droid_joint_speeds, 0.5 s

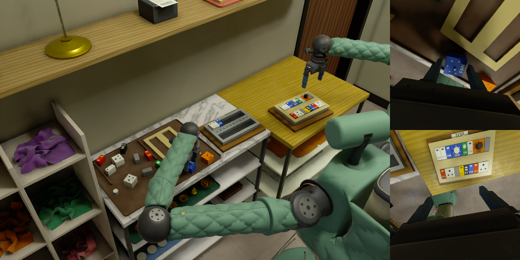R joints 149 66 -120 123 -58 99 -126, 539 -347 1105, 0 0 -100, 0 -100 0, 110. L joints 122 69 -117 125 -80 86 78, 609 365 879, 0 0 -100, 42 -91 0, 59. Torso joints 467. Base. Camera -345 1020 2130, 61 -44 -67, -58 -81 0

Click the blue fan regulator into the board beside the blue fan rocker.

[0.00, 0.00, 0.00, 0.00, 0.00, 0.00, 0.00, 0.00, 0.00, 0.00, 0.00, -0.01, 0.01, 0.01, 0.00, 0.69, 0.000, 0.000, 0.000, 0.000]
